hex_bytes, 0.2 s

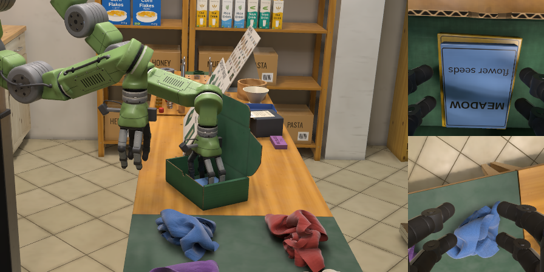R -152 549 1400, 0 100 0, 15 0 99, 42, tips 19 -29 147, 18 29 146, -18 29 146, -18 -29 147. L 29 720 1671, 0 100 0, -50 0 86, 87, tips 18 51 146, 18 -52 147, -18 -52 147, -18 52 146. Base. Camera 1592, 1 33 95, 100 -3 0

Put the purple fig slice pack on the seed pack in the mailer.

800800800800800800AAF8008008008008008008008008008008008008137FB6E28008008004ED800800800800800800800800800800800800800800800
